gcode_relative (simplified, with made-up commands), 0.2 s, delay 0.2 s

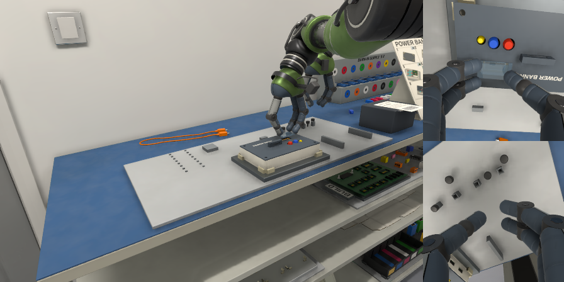R 475 -98 104, 0 0 -100, -39 -92 0, 16, tips 0 -17 145, 12 16 146, -12 16 146. L 384 110 82, 0 1 -100, 0 100 1, 25, tips 0 21 145, 12 -21 146, -12 -21 146. Base. Camera -104 566 308, 84 -41 -36, -46 -89 -7

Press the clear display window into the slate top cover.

T2 G91 G1 X1.2 Y1.4 Z-2.1 A0.0 B0.0 C0.2 S10.3
